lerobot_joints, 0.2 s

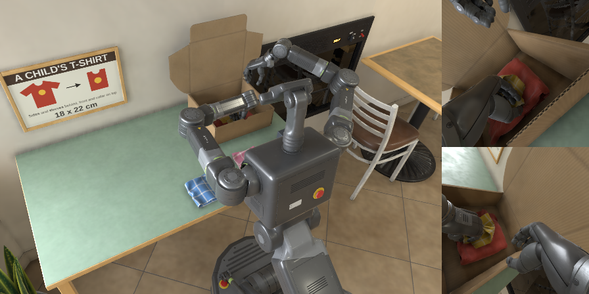R joints 111 51 -86 85 98 -67 -3, 599 -236 187, 0 0 -100, 79 61 0, 31, tips 15 24 125, 21 70 125, 4 70 125, -12 71 122, -27 73 110. L joints 100 0 -95 84 55 -75 79, 533 -135 42, 0 0 -100, -98 21 0, 10, tips 15 -33 124, 21 -58 125, 4 -58 125, -13 -55 122, -28 -58 109. Torso joints 190. Base. Camera -522 639 1157, 59 -38 -71, -50 -87 4
{"right_j1.pos": 110.6, "right_j2.pos": 50.6, "right_j3.pos": -85.9, "right_j4.pos": 84.8, "right_j5.pos": 98.1, "right_j6.pos": -66.8, "right_j7.pos": -2.7, "right_grip.pos": 32, "right_thumb_x.pos": 15.3, "right_thumb_y.pos": 23.7, "right_thumb_z.pos": 124.6, "right_index_x.pos": 20.8, "right_index_y.pos": 69.7, "right_index_z.pos": 125.3, "right_middle_x.pos": 4.3, "right_middle_y.pos": 69.8, "right_middle_z.pos": 124.9, "right_ring_x.pos": -12.5, "right_ring_y.pos": 71.0, "right_ring_z.pos": 121.9, "right_little_x.pos": -27.4, "right_little_y.pos": 72.8, "right_little_z.pos": 109.5, "left_j1.pos": 99.8, "left_j2.pos": -0.3, "left_j3.pos": -95.5, "left_j4.pos": 83.9, "left_j5.pos": 55.4, "left_j6.pos": -74.8, "left_j7.pos": 78.6, "left_grip.pos": 10, "left_thumb_x.pos": 15.2, "left_thumb_y.pos": -33.1, "left_thumb_z.pos": 124.4, "left_index_x.pos": 21.0, "left_index_y.pos": -58.1, "left_index_z.pos": 125.3, "left_middle_x.pos": 3.7, "left_middle_y.pos": -57.8, "left_middle_z.pos": 125.4, "left_ring_x.pos": -12.9, "left_ring_y.pos": -55.1, "left_ring_z.pos": 122.0, "left_little_x.pos": -27.6, "left_little_y.pos": -58.1, "left_little_z.pos": 109.3, "t1.pos": 190.1, "forward.pos": 0.0, "left.pos": 0.0, "turn_left.pos": 0.0}

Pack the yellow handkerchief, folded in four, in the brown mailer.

{"right_j1.pos": 110.5, "right_j2.pos": 50.6, "right_j3.pos": -85.9, "right_j4.pos": 84.8, "right_j5.pos": 98.1, "right_j6.pos": -66.8, "right_j7.pos": -2.7, "right_grip.pos": 33, "right_thumb_x.pos": 15.5, "right_thumb_y.pos": 23.4, "right_thumb_z.pos": 124.6, "right_index_x.pos": 20.9, "right_index_y.pos": 70.3, "right_index_z.pos": 125.4, "right_middle_x.pos": 4.3, "right_middle_y.pos": 70.6, "right_middle_z.pos": 124.9, "right_ring_x.pos": -12.5, "right_ring_y.pos": 71.0, "right_ring_z.pos": 121.9, "right_little_x.pos": -27.2, "right_little_y.pos": 73.0, "right_little_z.pos": 109.5, "left_j1.pos": 99.9, "left_j2.pos": -0.5, "left_j3.pos": -95.8, "left_j4.pos": 83.2, "left_j5.pos": 55.7, "left_j6.pos": -74.3, "left_j7.pos": 78.4, "left_grip.pos": 1, "left_thumb_x.pos": 15.2, "left_thumb_y.pos": -38.2, "left_thumb_z.pos": 124.4, "left_index_x.pos": 21.1, "left_index_y.pos": -53.1, "left_index_z.pos": 125.3, "left_middle_x.pos": 3.7, "left_middle_y.pos": -52.8, "left_middle_z.pos": 125.4, "left_ring_x.pos": -12.9, "left_ring_y.pos": -49.1, "left_ring_z.pos": 122.0, "left_little_x.pos": -27.6, "left_little_y.pos": -53.2, "left_little_z.pos": 109.3, "t1.pos": 190.4, "forward.pos": 0.0, "left.pos": -0.1, "turn_left.pos": 0.0}
